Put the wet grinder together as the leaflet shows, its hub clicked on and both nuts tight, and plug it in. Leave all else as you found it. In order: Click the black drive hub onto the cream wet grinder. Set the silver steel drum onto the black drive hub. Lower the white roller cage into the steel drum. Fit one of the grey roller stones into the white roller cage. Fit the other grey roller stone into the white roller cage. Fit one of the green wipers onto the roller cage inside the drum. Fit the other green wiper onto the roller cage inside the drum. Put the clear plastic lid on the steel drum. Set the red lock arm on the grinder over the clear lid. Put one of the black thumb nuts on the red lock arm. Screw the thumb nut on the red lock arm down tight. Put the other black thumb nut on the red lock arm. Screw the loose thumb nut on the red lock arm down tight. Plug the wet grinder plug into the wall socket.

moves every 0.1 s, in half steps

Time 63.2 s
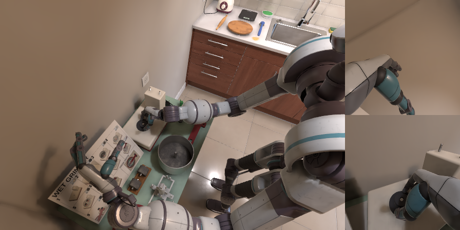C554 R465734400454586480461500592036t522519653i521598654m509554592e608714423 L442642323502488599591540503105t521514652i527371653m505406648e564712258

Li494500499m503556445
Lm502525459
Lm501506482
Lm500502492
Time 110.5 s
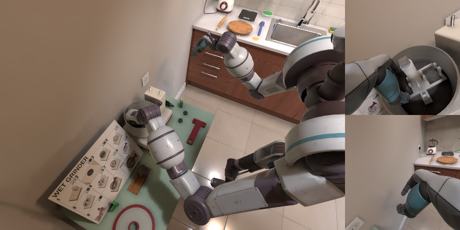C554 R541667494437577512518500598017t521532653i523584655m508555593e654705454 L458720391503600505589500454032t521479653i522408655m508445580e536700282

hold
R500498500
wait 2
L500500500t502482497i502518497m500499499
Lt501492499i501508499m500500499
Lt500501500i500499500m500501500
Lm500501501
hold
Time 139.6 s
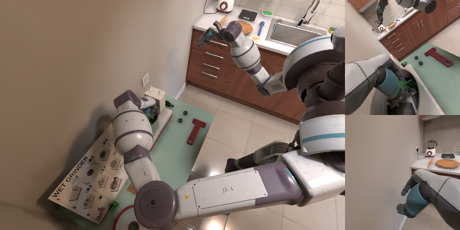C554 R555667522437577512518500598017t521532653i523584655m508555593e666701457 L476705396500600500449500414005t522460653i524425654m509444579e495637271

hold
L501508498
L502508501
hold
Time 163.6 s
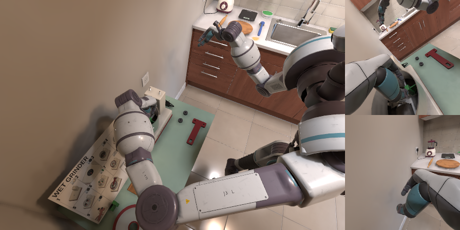C554 R555667522437577512518500598017t521532653i523584655m508555593e666701457 L477702396500600500452500412016t521468653i523416655m509446592e496639269

hold
hold
Le509530503
Le519560506
Le524572510
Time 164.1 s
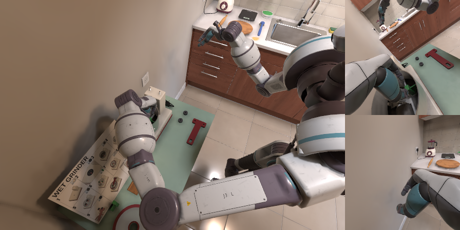C554 R555667522437577512518500598017t521532653i523584655m508555593e666701457 L477702396500600500452500412016t521468653i523417655m509446592e498646270

R500500500 Le527570513
Le528568518
Le531568521
Le531566526
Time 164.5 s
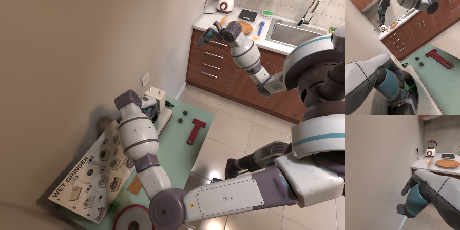C554 R555667522437577512518500598017t521532653i523584655m508555593e666701457 L477702396500600500452500412016t521468653i523417655m509446592e504660273

L500500500e534564531
Le535564535
Le538562538
Le538558543
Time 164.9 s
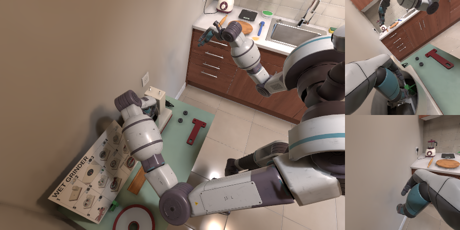C554 R555667522437577512518500598017t521532653i523584655m508555593e666701457 L477702396501600501452501412016t521468653i523417655m509446592e512674279

Le539556547
L502502501e541554552
Le543550555
Le541544559
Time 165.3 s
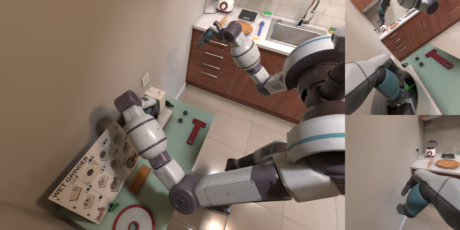C554 R555667522437576512518500598017t521532653i523584655m508555593e666701457 L477702395500600501452501412016t521468653i523417655m509446592e520686290

Le527530543
L502502501
hold
L500500500
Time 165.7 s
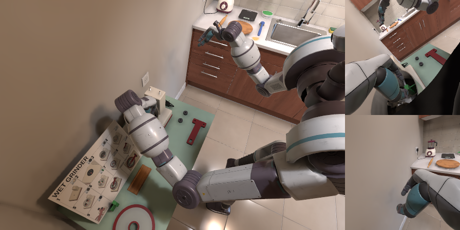C554 R555667522437577512518500598017t521532653i523584655m508555593e666701458 L477702395500600500452500412016t521468653i523417655m509446592e524690295

hold
L500500500t500501500i499498500
L493494483500494500500t500505500i499495500
L486484459500488500500
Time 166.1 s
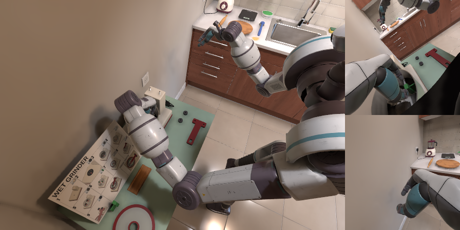C554 R555668522437577512518500598017t521532653i523584655m508555593e666701457 L476701393500600500454500411020t521470653i522414655m509446593e524690294

L478476435500478500500
L471474418501470498500
L467474411500466500500
L466478408500464500500e518510434
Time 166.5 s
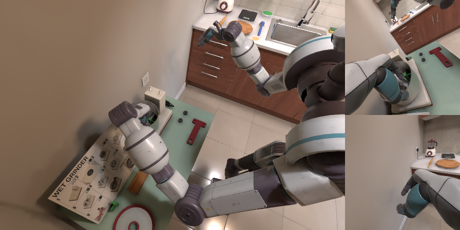C554 R555667521437576512518500598017t521532653i523584655m508555593e666701457 L470696376500600500475500403023t521472653i522412655m509446593e526691281

L468480409500462500500
L469484411500462500500
L468488413498464499500
L468492413498464499500
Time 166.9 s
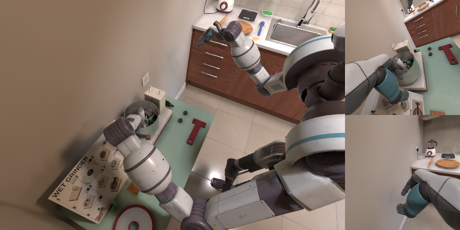C554 R555667522437576512518500598017t521532653i523584655m508555593e666701457 L464693359500600500499500400023t521472653i522412655m509446593e530693267

L468496415500462500500e527508446
L471498418500462500500e529510451
L473504419500462500500e531510453
L471506418499462502500
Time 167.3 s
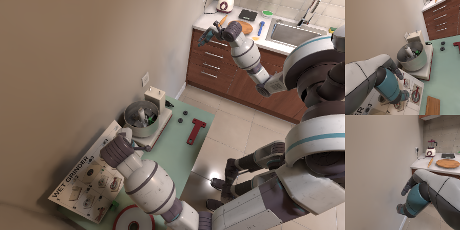C554 R555667522437576512518500598017t521532653i523584655m508555593e666701457 L457693339501600501530501405023t521473653i522412655m509446593e536694256

L471512418497462501500
L470516420497462501500
L472524421500464500500
L472528423500464500500e538514471
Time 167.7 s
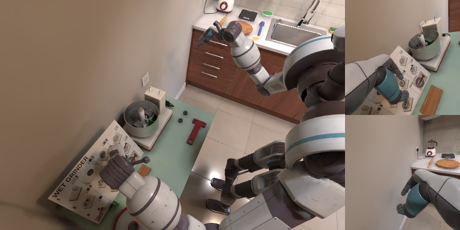C554 R555667522437577512518500598017t521532653i523584655m508555593e666701457 L450697322501600501555500416023t521473653i522412655m509446593e543696247

L472534423497462501500e540516476
L473540425497462501500
L475546426497462501500
L474554428499462502500
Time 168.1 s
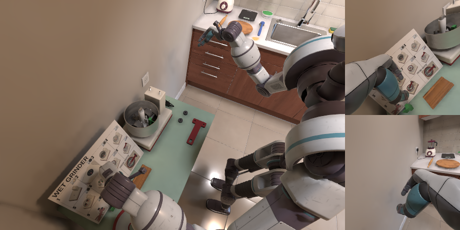C554 R555667522437577512518500598017t521532653i523584655m508555593e666701457 L445705306501600500576500435023t521473653i522412655m509446593e551699242

L475564430499462502500
L476570433499462502500
L480570440497466501500
L481568449497470501500e532522511
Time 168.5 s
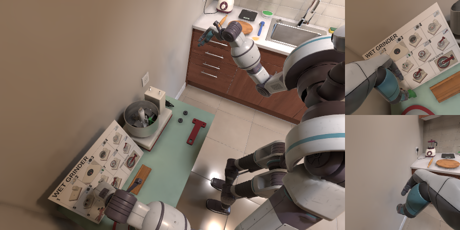C554 R555667521437577512518500598017t521532653i523584655m508555593e666701457 L440719292500600501590500457023t521473653i522412655m509446593e560703240

L486560461497476501500e526520515
L491552471498482499500
L493534483499488502500
L495522490499492502500
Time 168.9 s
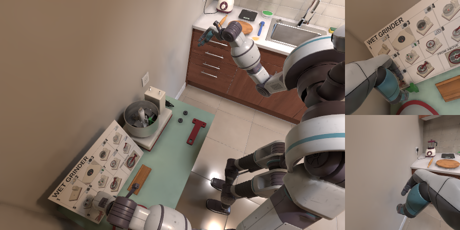C554 R555667522437577512518500598017t521532653i523584655m508555593e666701457 L437729287500600501595500468023t521473653i522412655m509446593e564706243

L499512496
L500504500
hold
hold
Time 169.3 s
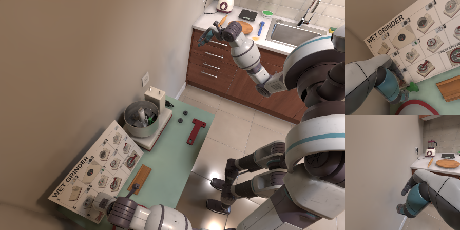C554 R555667522437577512518500598017t521532653i523584655m508555593e666701457 L437730286500600500595500469023t521473653i522412655m509446593e565707243

L497512509500502500500
L496528518
L497540520500502500500
L501546517
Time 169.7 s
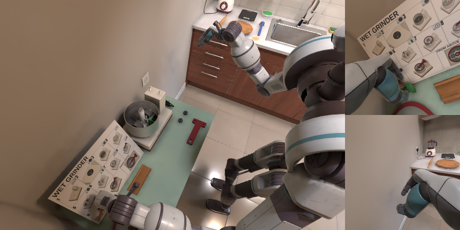C554 R555667522437577512518500598017t521532653i523584655m508555593e666701457 L437736290500600500595500468023t521473653i522412655m509446593e565707245

L502540513
L503534510
L502522505
L503514503
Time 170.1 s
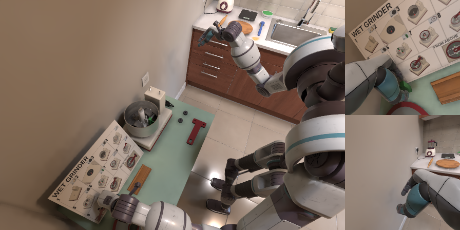C554 R555667522437577512518500598017t521532653i523584655m508555593e666701457 L437742291500600500595500468023t521473653i522412655m509446593e567709247

hold
hold
hold
Lt500496500i500504500
Lt500495500i500506500
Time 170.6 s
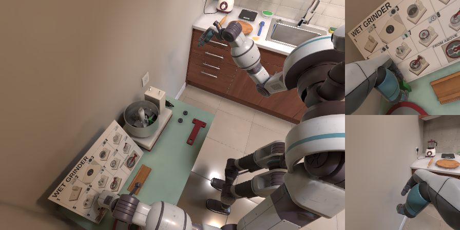C554 R555667522437577512518500598017t521532653i523584655m508555593e666701457 L437742291500600500595500468021t521471653i522413655m509446593e567709247

hold
Lt500496500i501506500
Lt500497500i501506500
Lt500497500i501506500
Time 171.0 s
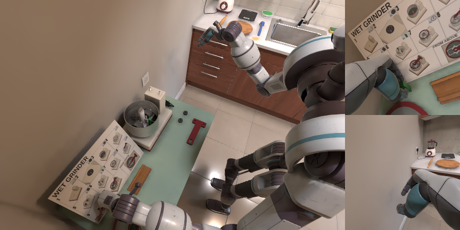C554 R555667522437577512518500598017t521532653i523584655m508555593e666701457 L437742291500600500595500468012t521466653i523421655m509446593e567709247

Lt500497500i501506500
Lt500496500i501505500
Li500505500
Lt500496500
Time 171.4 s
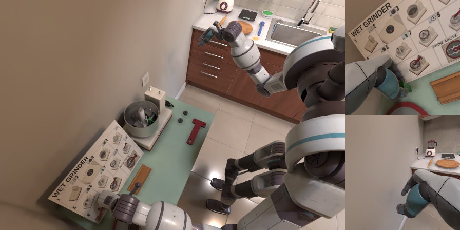C554 R555667522437577512518500598017t521532653i523584655m508555593e666701457 L437742291500600500595500468007t521464653i524426656m509446593e567709247

Lt500495499i500506498m500500499
Lt501489497i502512496m500500496
Lt501483495i503518493
Li503517494m500500496
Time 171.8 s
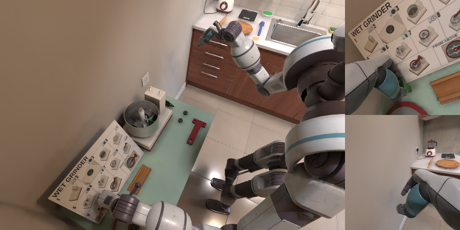C554 R555667522437577512518500598017t521532653i523584655m508555593e666701457 L437742291500600500595500468005t521462653i524427655m509446589e567709247

Lt501483495i503518494m500500496
Lt502483495m500500496
Lm500500496
hold
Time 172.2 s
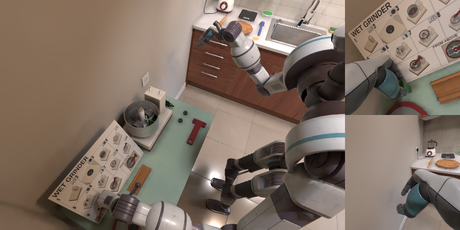C554 R555667522437577512518500598017t521532653i523584655m508555593e666701457 L437742291500600500595500468005t521462653i524427655m509445585e567709247

Lm500500496
L500486500
L500462500m500500496
L499434502500506500500
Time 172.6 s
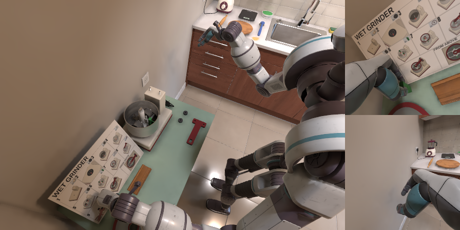C554 R555667522437577512518500598017t521532653i523584655m508555593e666701457 L437739291500600500595500468005t521462653i524427655m509445581e567709246

L500416506500514500500m500499498
L501402511500522500500
L502396518501526498500e451468481
L502394530501528498500e446468492
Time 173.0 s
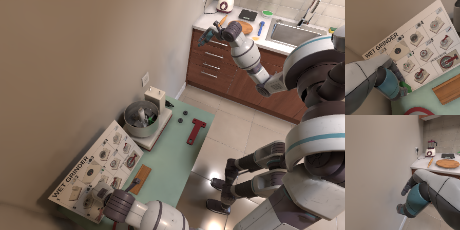C554 R555667521437577512518500598017t521532653i523584655m508555593e666701457 L438716294499600500588501453005t521462653i524427655m509444579e559703242

L505396542501530498500
L505400553501530498500
L507406560501530498500
L508414570501532498500
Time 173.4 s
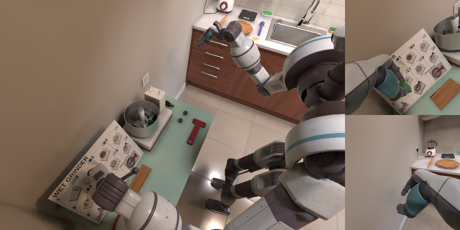C554 R555667522437577512518500598017t521532653i523584655m508555593e666701457 L439696306499600500576500435005t521462653i524427655m509444579e547696242

L508420577501534498500
L509428585501534498500
L509434590501534498500e438472553
L509442596501534498500
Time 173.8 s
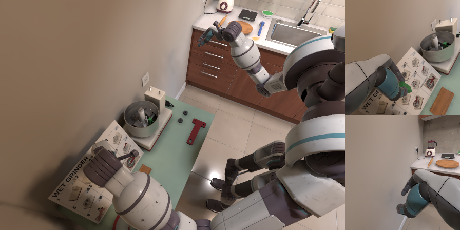C554 R555667521437577512518500598017t521532653i523584655m508555593e666701457 L441681324499600499558500418005t521462653i524427655m509444579e534689249

L510448601503534499500
L511456603503534499500
L513462604501534498500
L512468606500534500500
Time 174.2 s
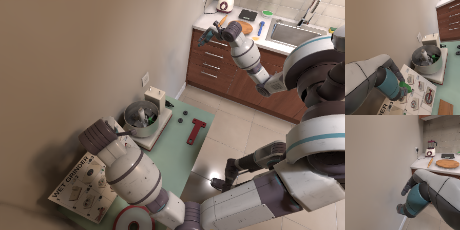C554 R555667522437577512518500598017t521532653i523584655m508555593e666701457 L443673343500600500539500408005t521462653i524427655m509444579e522683263

L512474608502534501500e460476579
L511482610502534501500e465478583
L511486610502534501500e470476583
L511492610500532500500
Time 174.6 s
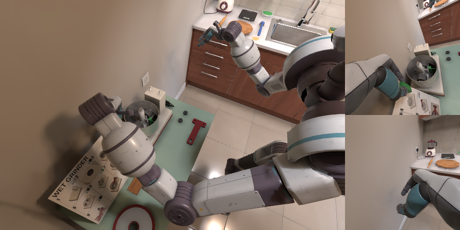C554 R555667522437577512518500598017t521532653i523584655m508555593e666701457 L446669369500600500511500401005t521462653i524427655m509444579e514678280

L513498610500532500500
L513508610503530499500
L511514610502530501500
L512524606502528501500
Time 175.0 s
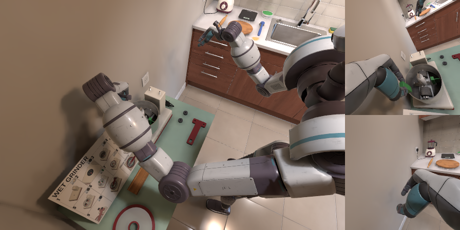C554 R555667522437577512518500598017t521532653i523584655m508555593e666701457 L448671392500600500488500401005t521462653i524427655m509444579e510672297

L513534604502528501500e484466554
L510548588500524500500e479460525
L506556563502520501500e485472518
L504562537502516501500
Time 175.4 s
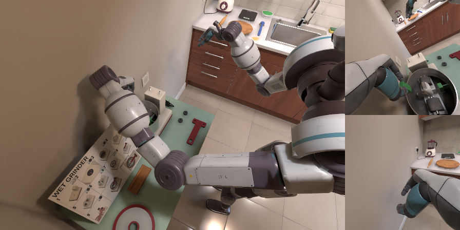C554 R555667522437577512518500598017t521532653i523584655m508555593e666701457 L451681409500600499471499404005t521462653i524427655m509444579e506664306

L502558518502510501500
L501544504
L500528500
L501516498
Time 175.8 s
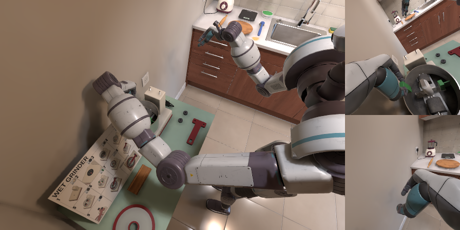C554 R555667522437577512518500598017t521532653i523584655m508555593e666701457 L451690410500600500469500405005t521462653i524427655m509444579e508667307

hold
L500502500
hold
hold
L502512494
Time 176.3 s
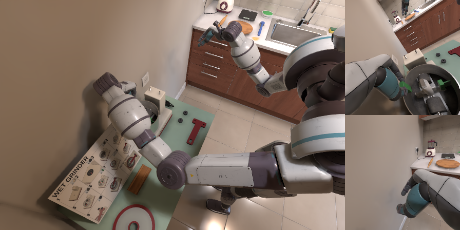C554 R555667522437577512518500598017t521532653i523584655m508555593e666701457 L451690410500600500469500405005t521462653i524427655m509444579e508667307

L505526491
L505540491
L501542496
L501538498
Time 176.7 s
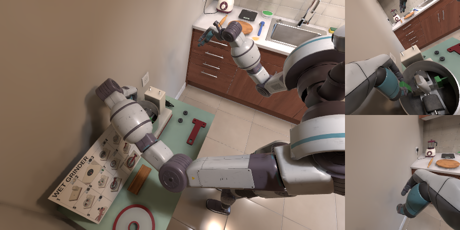C554 R555667521437577512518500598017t521532653i523584655m508555593e666701457 L451698409500600500469500405005t521462653i524427655m509444579e510671305

L500530500
L500520500
L500510500
L500506500
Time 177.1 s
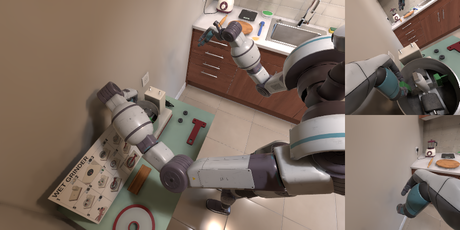C554 R555667522437577512518500598017t521532653i523584655m508555593e666701457 L452702409500600500469500405005t521462653i524427655m509444579e512673305

hold
hold
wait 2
L500502500
L502506501
